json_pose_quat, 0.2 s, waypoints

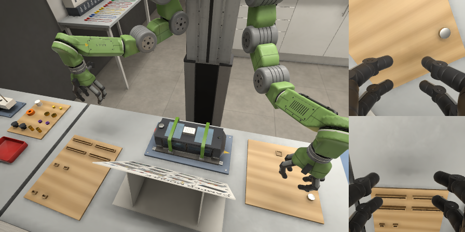R 386 -452 200, 0 0 -100, -2 100 0, 69, tips 19 -43 147, 18 43 146, -18 43 147, -18 -43 147. L 530 399 131, -1 0 -100, 50 87 -1, 36, tips 18 26 147, 18 -26 147, -18 -26 147, -18 26 147. Base. Camera 898 120 776, -63 -23 -74, -27 96 -6
{"right": {"position": [0.386, -0.452, 0.200], "rotation": [0.002, -0.009, 1.000, 0.001], "gripper": 0.069, "thumb": [0.019, -0.043, 0.147], "index": [0.018, 0.043, 0.146], "middle": [-0.018, 0.043, 0.147], "ring": [-0.018, -0.043, 0.147]}, "left": {"position": [0.530, 0.399, 0.131], "rotation": [0.002, -0.259, -0.966, 0.003], "gripper": 0.036, "thumb": [0.018, 0.026, 0.147], "index": [0.018, -0.026, 0.147], "middle": [-0.018, -0.026, 0.147], "ring": [-0.018, 0.026, 0.147]}, "base": [0.000, 0.000, 0.000]}

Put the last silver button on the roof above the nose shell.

{"right": {"position": [0.386, -0.453, 0.200], "rotation": [0.004, -0.009, 1.000, -0.004], "gripper": 0.070, "index": [0.018, 0.042, 0.146], "middle": [-0.018, 0.042, 0.147], "ring": [-0.018, -0.042, 0.147]}, "left": {"position": [0.541, 0.447, 0.119], "rotation": [0.000, -0.213, -0.977, 0.000]}}
